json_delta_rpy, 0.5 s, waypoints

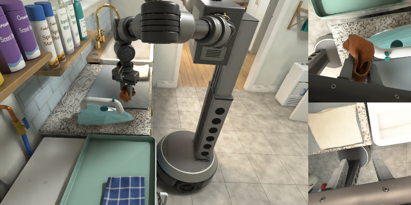R 406 -333 228, 0 17 -99, 5 -98 -17, 50. L 445 362 203, 0 -1 -100, 94 -33 0, 22. Base. Camera 300 1041 681, 2 -80 -61, -100 -6 5

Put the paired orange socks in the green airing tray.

{"right": {"position": {"x": 1.0, "y": -0.7, "z": -0.6}}, "left": {"position": {"x": 44.4, "y": 144.0, "z": -9.0}, "rotation": {"roll": 0.6, "pitch": -0.4, "yaw": -42.8}, "grip": 0.19}, "base": {"forward": 0.0, "left": 0.0, "turn_left": 0.1}}
